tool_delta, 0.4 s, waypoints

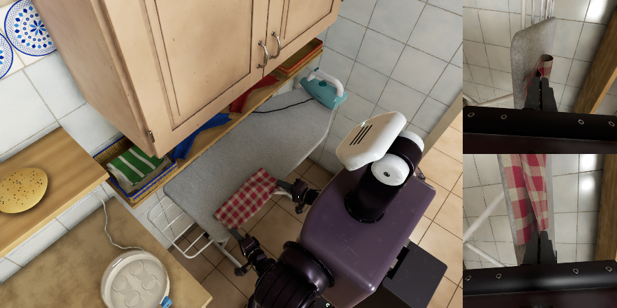R 194 1238 728, -78 22 58, -16 -97 15, 2. L -12 1238 505, -59 22 78, -17 -97 15, 1. Base. Camera 2140, -1 81 58, 100 2 0

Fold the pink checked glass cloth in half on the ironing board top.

R502492490493500499498 L499493491494500501499 B500500500
